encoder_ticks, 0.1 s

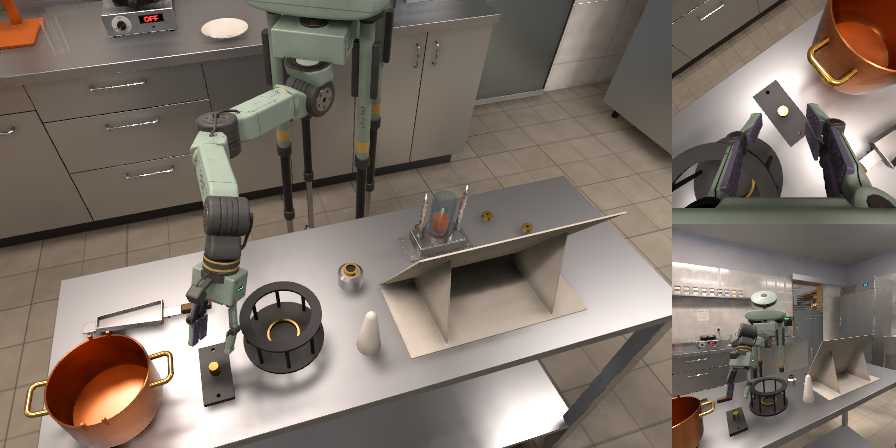R joints 25 99 -81 58 -105 81 41, 988 31 102, 47 -6 -88, -14 -99 0, 55. Torso joints 617. Base. Camera 1381 363 886, -68 -17 -72, -24 97 0
2333,3179,1123,2703,856,2969,2512,55,617,0,0,2048

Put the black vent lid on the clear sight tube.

2338,3172,1118,2714,851,2961,2519,55,617,0,0,2048
